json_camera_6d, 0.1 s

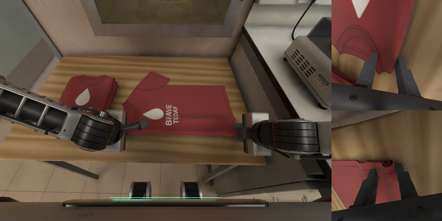R 248 75 474, 0 12 99, -2 99 -12, 30. L -139 68 479, 0 12 99, -2 99 -12, 31. Base. Head 0 56. Camera 1200, 0 -56 -83
{"right": {"position": [0.248, 0.075, 0.474], "rotation": [1.000, 0.020, 0.001, -0.020, 0.992, -0.121], "gripper": 0.030}, "left": {"position": [-0.139, 0.068, 0.479], "rotation": [1.000, 0.022, -0.007, -0.023, 0.993, -0.119], "gripper": 0.031}, "base": [0.000, 0.000, 0.000], "head": [0.000, 0.979]}

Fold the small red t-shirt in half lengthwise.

{"right": {"position": [0.248, 0.074, 0.471], "rotation": [1.000, 0.021, -0.005, -0.022, 0.991, -0.134], "gripper": 0.030}, "left": {"position": [-0.139, 0.066, 0.477], "rotation": [1.000, 0.022, -0.008, -0.023, 0.991, -0.132], "gripper": 0.031}, "base": [0.000, 0.000, 0.000], "head": [-0.003, 0.977]}
